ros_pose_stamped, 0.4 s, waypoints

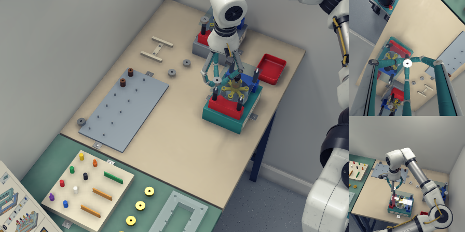R 471 -235 169, 0 0 -100, 99 16 0, 20, tips 0 -16 198, 15 9 198, -13 8 198. Base. Camera 48 793 1439, 29 -53 -80, -85 -52 4
pose: {position: {x: 0.4706, y: -0.2354, z: 0.1688}, orientation: {x: -0.648, y: -0.761, z: 0.000, w: 0.001}}
gripper: {position: 0.0196}
thumb: {thumb_x: 0.0000, thumb_y: -0.0155, thumb_z: 0.1978}
index: {index_x: 0.0154, index_y: 0.0087, index_z: 0.1985}
middle: {middle_x: -0.0132, middle_y: 0.0079, middle_z: 0.1983}
base: {forward: 0.0000, left: 0.0000, turn_left: 0.000}

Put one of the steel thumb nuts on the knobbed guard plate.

pose: {position: {x: 0.4715, y: -0.2383, z: 0.1611}, orientation: {x: -0.645, y: -0.764, z: -0.013, w: -0.003}}
gripper: {position: 0.0047}
thumb: {thumb_x: 0.0000, thumb_y: -0.0015, thumb_z: 0.1933}
index: {index_x: -0.0084, index_y: -0.0044, index_z: 0.1885}
middle: {middle_x: 0.0087, middle_y: -0.0031, middle_z: 0.1893}
